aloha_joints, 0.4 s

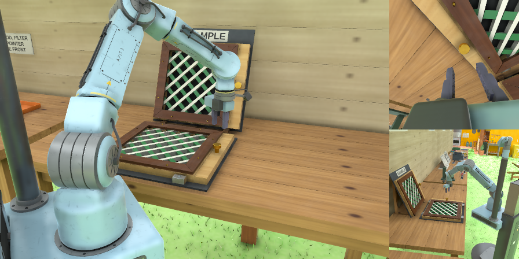R joints -55 45 -49 99 23 65 141, 545 207 147, 1 0 -100, -20 98 0, 39. Torso joints 517. Base. Camera -24 -606 524, 45 81 -37, 87 -49 0
[-0.952, 0.785, -0.853, 1.720, 0.394, 1.130, 2.459, 0.54, 0.517, 0.000, 0.000, 0.000]

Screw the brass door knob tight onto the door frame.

[-0.839, 0.717, -0.881, 1.690, 0.288, 1.220, 2.353, 0.54, 0.517, 0.000, 0.000, 0.000]
